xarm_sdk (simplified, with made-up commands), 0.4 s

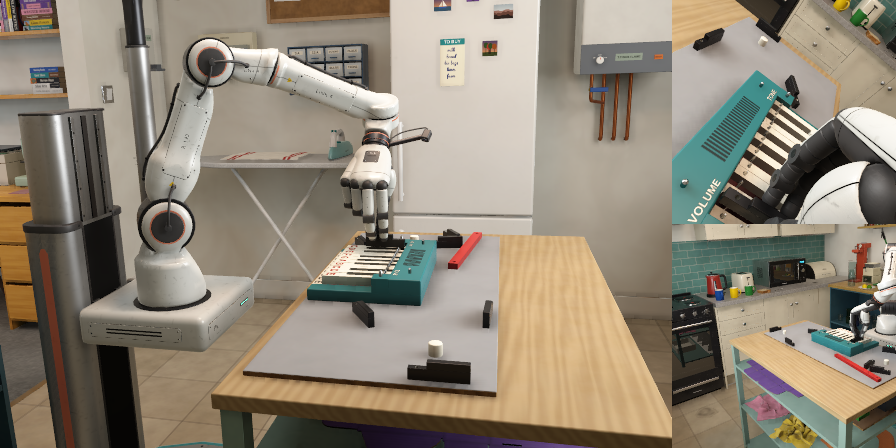R 511 139 91, 0 -2 -100, -2 -100 2, 7, tips 21 52 177, 34 80 178, 9 81 178, -15 61 79, -31 60 72. Base. Camera 766 -1240 434, -24 94 -22, 97 24 -3
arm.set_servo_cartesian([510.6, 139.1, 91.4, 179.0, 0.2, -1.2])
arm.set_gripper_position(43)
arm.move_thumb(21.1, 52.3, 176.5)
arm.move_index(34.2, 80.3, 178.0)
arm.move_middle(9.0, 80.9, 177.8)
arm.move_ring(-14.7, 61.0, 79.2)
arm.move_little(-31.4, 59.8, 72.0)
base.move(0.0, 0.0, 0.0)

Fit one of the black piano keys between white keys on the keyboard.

arm.set_servo_cartesian([509.7, 138.6, 74.5, 178.9, 0.3, -1.2])
arm.set_gripper_position(0)
arm.move_thumb(22.1, 63.2, 173.2)
arm.move_index(33.1, 74.8, 176.2)
arm.move_middle(9.1, 76.1, 175.2)
arm.move_ring(-15.1, 61.5, 78.9)
arm.move_little(-30.8, 59.7, 72.0)
base.move(-0.1, 0.1, 0.0)
